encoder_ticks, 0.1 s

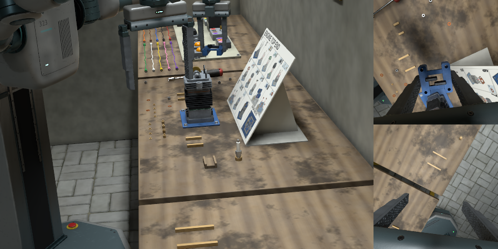R joints 116 35 -106 51 -73 103 -125, 732 -404 348, 0 0 -100, -64 -77 0, 128. L joints 94 72 -80 117 -83 101 -31, 490 424 196, 0 0 -100, 97 23 0, 69. Torso joints 653. Base. Camera 1372 -1528 734, -43 83 -36, 90 44 -6
3372,2448,840,2632,1221,3217,628,128,3118,2867,1136,3381,1103,3202,1698,69,653,0,0,2048

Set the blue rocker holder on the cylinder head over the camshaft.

3372,2450,840,2635,1221,3216,629,128,3142,2768,1145,3394,1140,3214,1885,59,655,0,0,2048
